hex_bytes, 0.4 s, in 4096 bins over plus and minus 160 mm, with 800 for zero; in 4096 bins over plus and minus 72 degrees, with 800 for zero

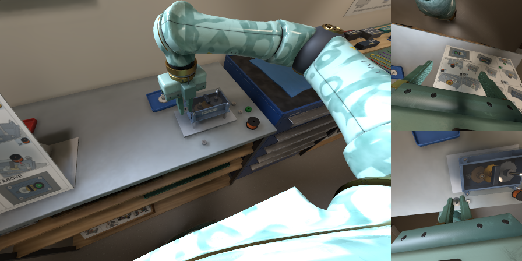R -32 330 311, 0 100 1, 89 0 46, 16. L -422 172 87, 1 100 0, -94 1 -35, 110. Base. Head -21 55. Camera 1277, 0 82 57, 100 0 0

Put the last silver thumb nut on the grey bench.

580710A3C7FC7F9D91E9E800800800800800800000800800800800800
